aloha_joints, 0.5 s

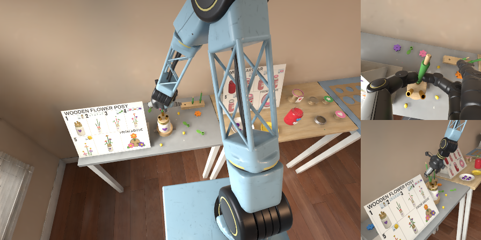R joints -7 35 18 127 48 -23 48, 677 212 217, 55 7 -83, 16 -99 3, 4, tips 0 -17 157, 30 95 176, 0 11 160, -30 101 174. Torso joints 659. Base. Camera 12 194 980, 57 -8 -82, -13 -99 0
[-0.124, 0.615, 0.315, 2.225, 0.846, -0.398, 0.833, 0.03, 0.000, -0.017, 0.157, 0.030, 0.095, 0.176, 0.000, 0.011, 0.160, -0.030, 0.101, 0.174, 0.659, 0.000, 0.000, 0.000]

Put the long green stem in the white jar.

[-0.124, 0.616, 0.315, 2.225, 0.846, -0.400, 0.833, 0.05, 0.000, -0.019, 0.157, 0.030, 0.095, 0.176, 0.000, 0.013, 0.160, -0.030, 0.101, 0.174, 0.659, 0.000, 0.000, 0.000]
